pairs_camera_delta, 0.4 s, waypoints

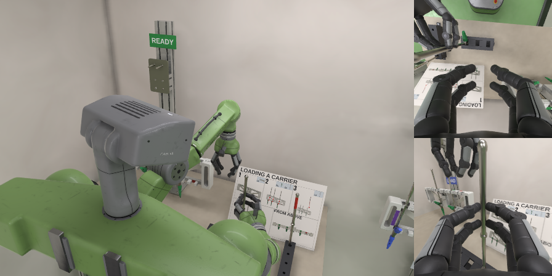R 145 241 1125, -15 -47 87, 99 -6 14, 5, tips 19 -10 146, 18 12 147, -18 11 146, -18 -10 146. L 75 129 1156, -2 89 46, -94 -17 30, 26, tips 18 21 147, 18 -21 147, -18 -21 147, -18 21 147. Base. Camera 1056, 2 -89 -46

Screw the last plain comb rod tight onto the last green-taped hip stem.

R: position x=+0 y=+5 z=+3 grip=-5 thumb thumb_x=+0 thumb_y=+13 thumb_z=-6 index index_x=+0 index_y=-21 index_z=-10 middle middle_x=+0 middle_y=-19 middle_z=-9 ring ring_x=+0 ring_y=+18 ring_z=-8 | L: position x=+19 y=+5 z=-11 rotation rx=+0.5 ry=-25.3 rz=-12.9 grip=+1 index index_x=+0 index_y=-1 index_z=+0 middle middle_x=+0 middle_y=-1 middle_z=+0 ring ring_x=+0 ring_y=+0 ring_z=+0 | base forward=+0 left=+0 turn_left=+0.0
